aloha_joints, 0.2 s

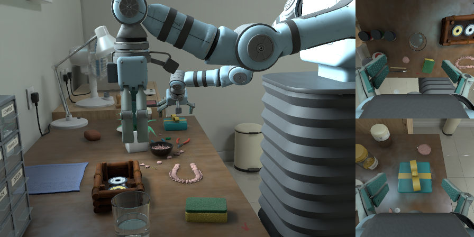R joints 30 35 51 -13 -72 77, 400 -641 77, 0 -70 -71, -100 0 0, 120. L joints 68 0 46 0 -115 0, 551 212 237, 0 0 -100, 0 -100 0, 120. Torso joints 368. Camera 534 895 430, -9 -97 -24, -99 10 -2
[1.193, 0.000, 0.809, 0.001, -2.002, 0.000, 1.00, 0.524, 0.609, 0.883, -0.234, -1.265, 1.349, 1.00, 0.368]

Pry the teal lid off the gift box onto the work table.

[1.193, 0.000, 0.809, 0.000, -2.002, 0.000, 1.00, 0.524, 0.607, 0.882, -0.241, -1.262, 1.351, 1.00, 0.368]
